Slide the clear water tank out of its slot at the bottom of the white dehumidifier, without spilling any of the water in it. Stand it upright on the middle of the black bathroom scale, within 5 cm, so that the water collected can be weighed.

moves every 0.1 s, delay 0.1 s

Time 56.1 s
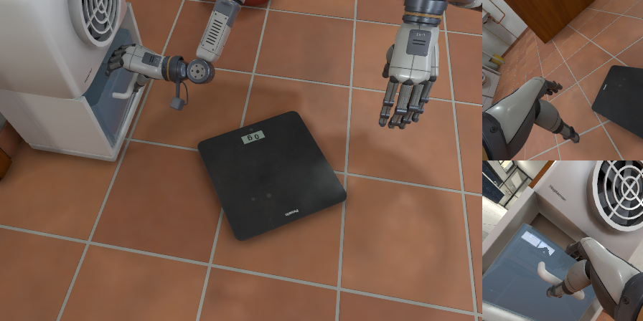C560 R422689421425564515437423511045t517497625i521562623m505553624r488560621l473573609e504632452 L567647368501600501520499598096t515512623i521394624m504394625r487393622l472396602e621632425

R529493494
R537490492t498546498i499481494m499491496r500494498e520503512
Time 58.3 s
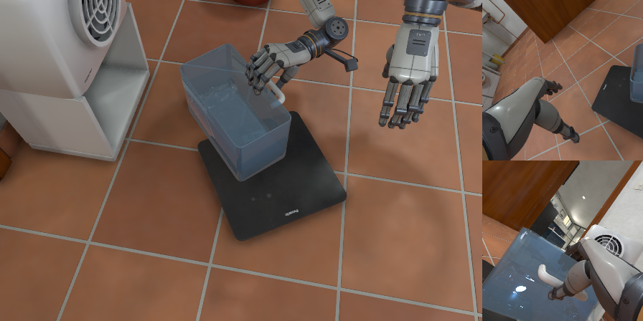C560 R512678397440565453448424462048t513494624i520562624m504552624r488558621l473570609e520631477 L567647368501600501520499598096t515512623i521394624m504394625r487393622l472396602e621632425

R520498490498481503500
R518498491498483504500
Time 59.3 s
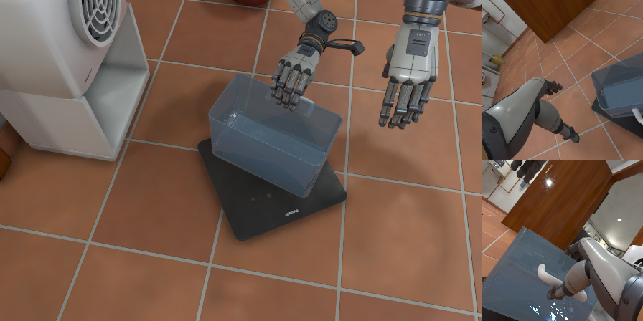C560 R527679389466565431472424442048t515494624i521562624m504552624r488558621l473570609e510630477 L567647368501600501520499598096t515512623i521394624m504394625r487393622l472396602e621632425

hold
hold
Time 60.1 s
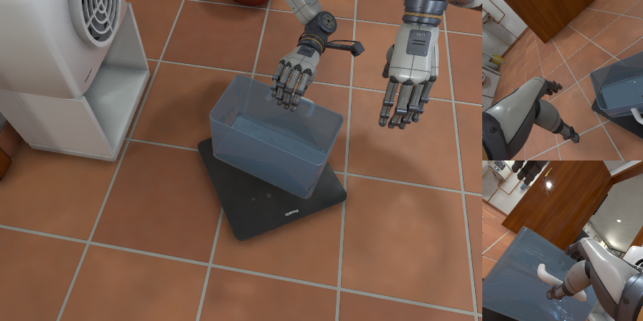C560 R527679388466563430472423443048t516494624i521562624m504552624r488557621l473569609e510631476 L567647368501600501520499598096t515512623i521394624m504394625r487393622l472396602e621632425

Rr500495499
hold
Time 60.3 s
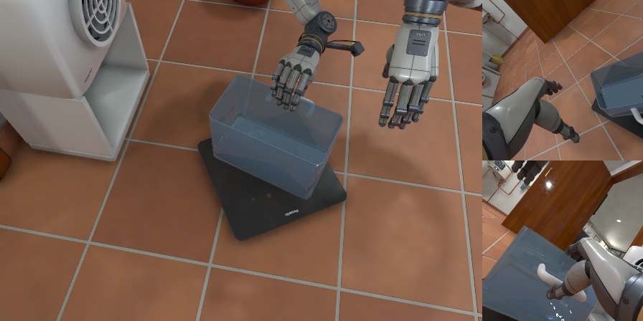C560 R527679388466563430472423443048t516494624i521562624m504552625r488558622l472568609e510631476 L567647368501600501520499598096t515512623i521394624m504394625r487393622l472396602e621632425

hold
Rr501494498l500497500
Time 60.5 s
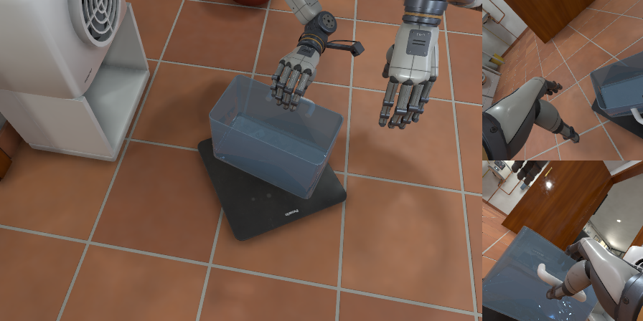C560 R527679388466563430472423443048t516494624i521562624m504552625r487557622l472568609e510631476 L567647368501600501520499598096t515512623i521394624m504394625r487393622l472396602e621632425

hold
hold
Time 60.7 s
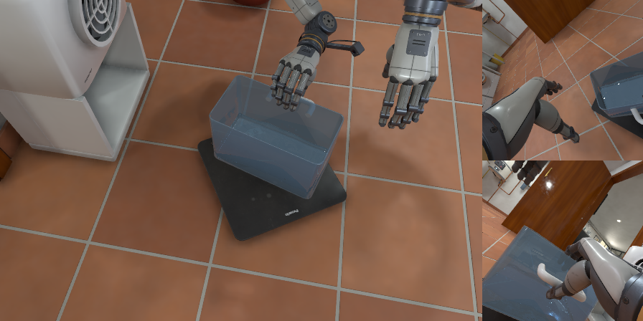C560 R527679388466563430472423443048t516494624i521562624m504552625r487557622l472568609e510631476 L567647368501600501520499598096t515512623i521394624m504394625r487393622l472396602e621632425

Rt497546500
hold
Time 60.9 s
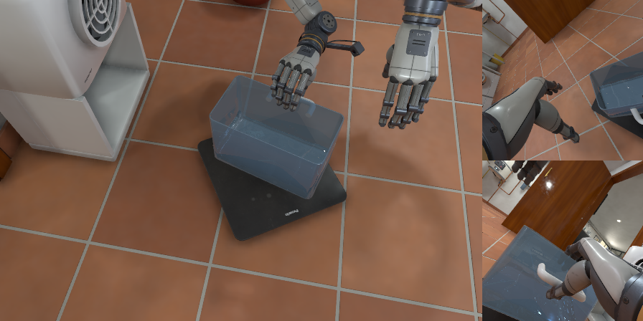C560 R527679388466563430472423443048t517494624i521562624m504552625r488557622l472568609e510631476 L567647368501600501520499598096t515512623i521394624m504394625r487393622l472396602e621632425

hold
hold
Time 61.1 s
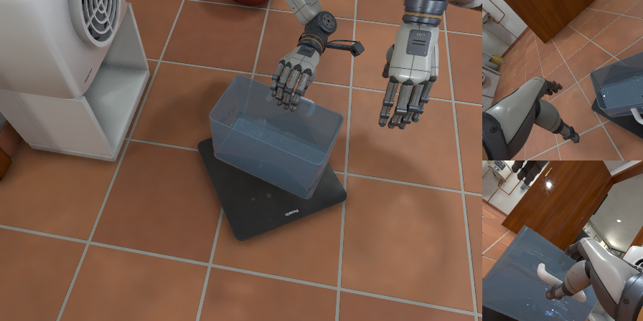C560 R527679388466563430472423443048t517493624i521562624m504552625r488557622l472568609e510631476 L567647368501600501520499598096t515512623i521394624m504394625r487393622l472396602e621632425

hold
hold
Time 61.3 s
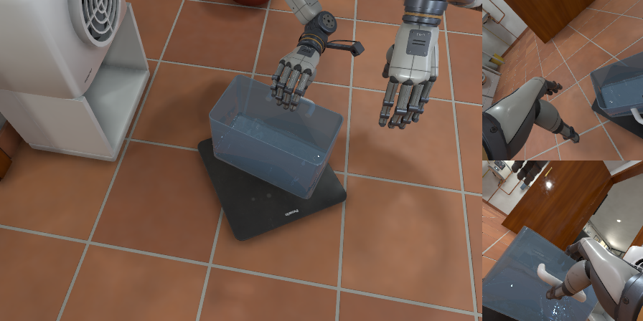C560 R527679388466563430472423443048t517493624i521562624m504552625r488557622l472568609e510631476 L567647368501600501520499598096t515512623i521394624m504394625r487393622l472396602e621632425

Ri499484495
hold
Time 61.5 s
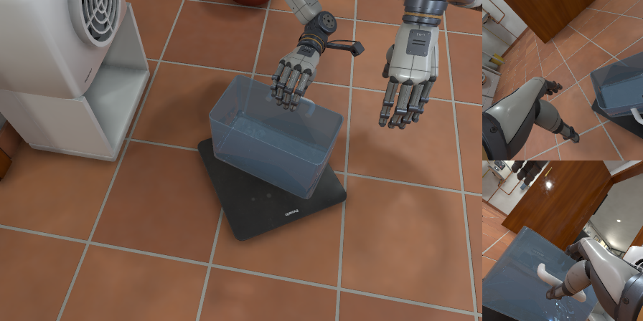C560 R527679388466563430472423443048t517493624i521562624m504552625r488557622l472568609e510631476 L567647368501600501520499598096t515512623i521394624m504394625r487393622l472396602e621632425

hold
hold
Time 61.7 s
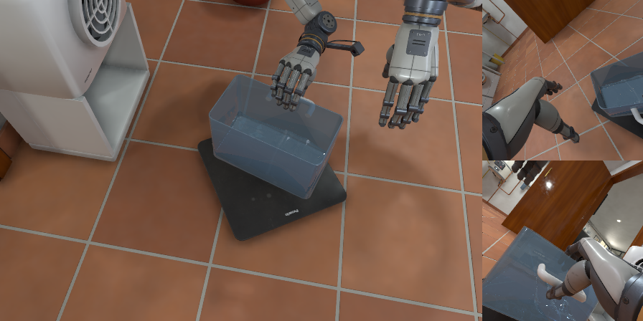C560 R527679388466563430472423443049t516493624i520562624m504552625r488557622l472568609e510631476 L567647368501600501520499598096t515512623i521394624m504394625r487393622l472396602e621632425

Rt496546499i500483494l501497500
hold
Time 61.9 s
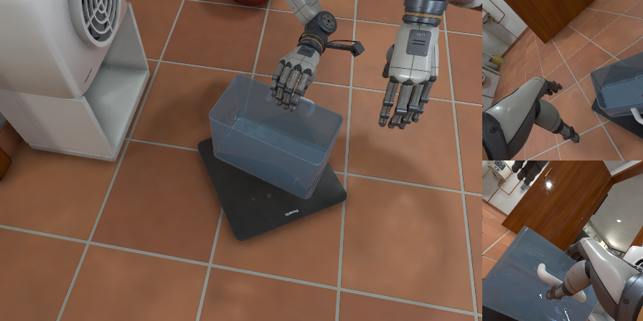C560 R527679388466563430472423443049t516494624i520562625m504552625r487557622l472568609e510631476 L567647368501600501520499598096t515512623i521394624m504394625r487393622l472396602e621632425

hold
R501501500
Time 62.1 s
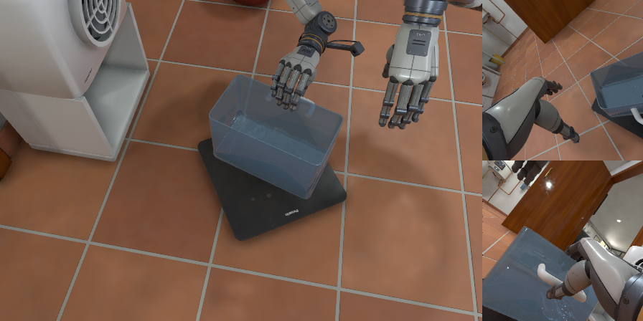C560 R527679388466563430472423443048t516494624i521562624m504552625r487557622l472568609e510631476 L567647368501600501520499598096t515512623i521394624m504394625r487393622l472396602e621632425

R501506500
R501511500
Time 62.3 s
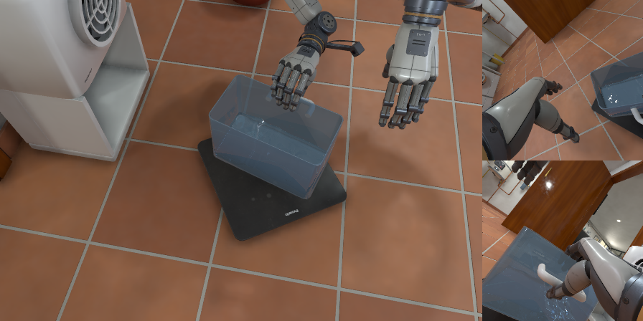C560 R527680388466563430472423443047t516495624i521562624m504552625r487557622l472568609e511631475 L567647368501600501520499598096t515512623i521394624m504394625r487393622l472396602e621632425

R500513500
R500514500
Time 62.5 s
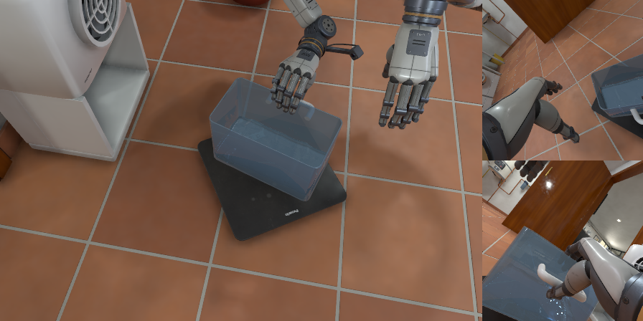C560 R527683388466563430472422443047t516495624i521562624m504552625r487557622l472568609e512631474 L567647368501600501520499598096t515512623i521394624m504394625r487393622l472396602e621632425

R500512501t495546499i500485495
R501509500
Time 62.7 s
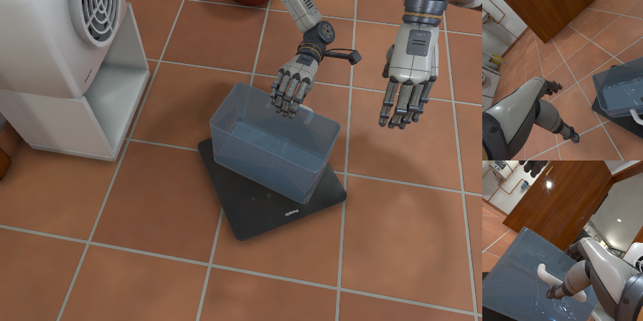C560 R527687388466563430472423443047t516494624i521562624m504552625r488557622l472568609e514632471 L567647368501600501520499598096t515512623i521394624m504394625r487393622l472396602e621632425

R501506500
R500503501
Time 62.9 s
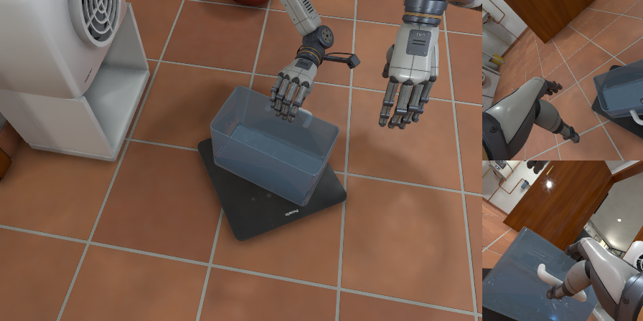C560 R527690388466563430472423443048t516494624i521562624m504552625r488557622l472569609e515633470 L567647368501600501520499598096t515512623i521394624m504394625r487393622l472396602e621632425

R500502501
hold
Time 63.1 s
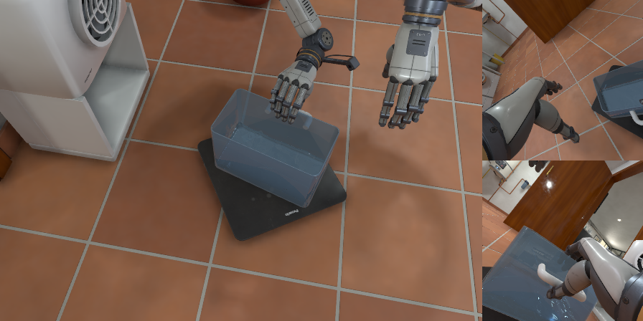C560 R527691388466563430472422444047t516495624i521562624m504552625r488557622l472569609e516633469 L567647368501600501520499598096t515512623i521394624m504394625r487393622l472396602e621632425

hold
hold
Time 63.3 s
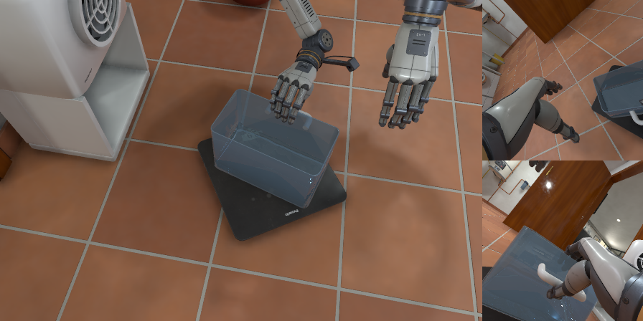C560 R527691388466562430472422444047t516495624i521562624m504552625r488557622l472569609e516633469 L567647368501600501520499598096t515512623i521394624m504394625r487393622l472396602e621632425

hold
R500501500501500500500t496538500i499490497m500496498r501495498
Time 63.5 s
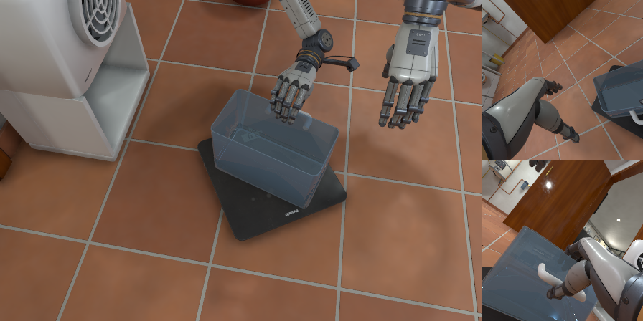C560 R527691388466563430472422444047t516495624i521562624m504552625r487557622l472569609e516633469 L567647368501600501520499598096t515512623i521394624m504394625r487393622l472396602e621632425

Rt498518502i500494498m500498499r500497499l500499500
R500501501t500499500i501500500m500501500r500501500l500501500
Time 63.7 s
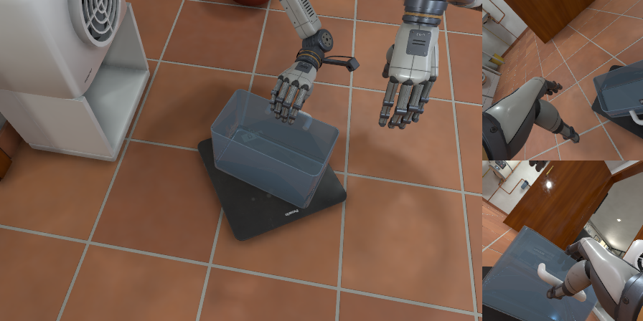C560 R527691388466563430472423443047t516495624i521563624m504552625r488557622l472569609e516633469 L567647368501600501520499598096t515512623i521394624m504394625r487393622l472396602e621632425

Rt500497500i500502500m500502500r500502500l500502500
Rt500496500i500504500m500504500r500503500l500504500
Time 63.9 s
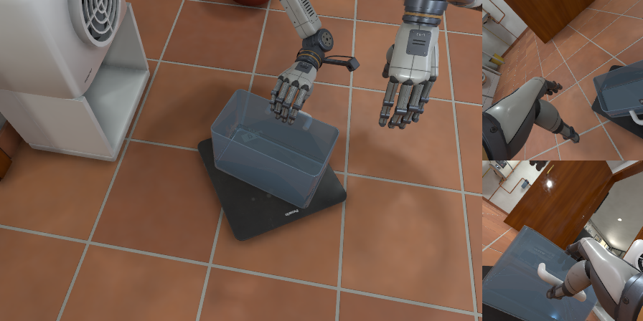C560 R527691388466563430472423443052t517492624i522564624m504554625r487559622l472570609e516633469 L567647368501600501520499598096t515512623i521394624m504394625r487393622l472396602e621632425

Rt499497499i500518501m500522500r500517500l500517500
Rt499497499i500538500m499546499r500539499l500535491
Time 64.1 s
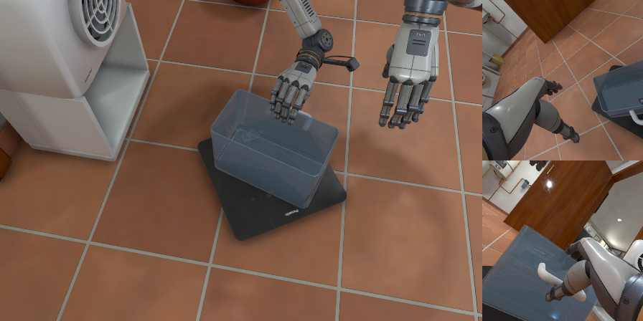C560 R527691388466563430472423443059t516488623i521567624m503557625r487561622l472573609e516633469 L567647368501600501520499598096t515512623i521394624m504394625r487393622l472396602e621632425

Ri499537498m501547499r501541499l500525494
Rt499500500i499519498m501527499r501524500
